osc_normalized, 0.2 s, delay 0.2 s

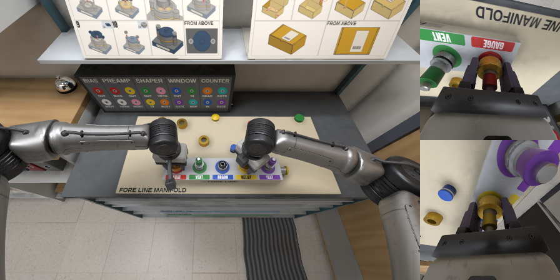R 456 -126 74, 0 0 -100, -81 -58 0, 43. L 455 120 74, 0 0 -100, 4 100 0, 44. Base. Head 0 59. Camera 228 0 607, 52 0 -85, 0 -100 0

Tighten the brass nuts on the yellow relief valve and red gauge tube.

[0.000, 0.000, 0.000, 0.000, 0.000, 0.000, -0.20, 0.004, 0.001, -0.001, 0.001, 0.000, -0.009, -0.17, 0.000, 0.000, 0.000, 0.000, 0.000]
